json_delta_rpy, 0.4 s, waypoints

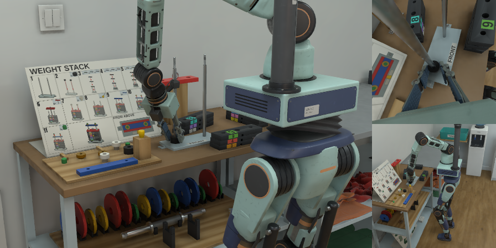R 421 110 28, 28 -50 -82, -87 -49 0, 35. Base. Camera -869 951 502, 79 -55 -27, -57 -82 0

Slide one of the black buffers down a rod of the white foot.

{"arm": {"position": {"x": 0.2, "y": -1.0, "z": -2.0}, "rotation": {"roll": 0.0, "pitch": 0.1, "yaw": 0.0}, "grip": 0.40}, "base": {"forward": -0.1, "left": 0.1, "turn_left": 0.0}}
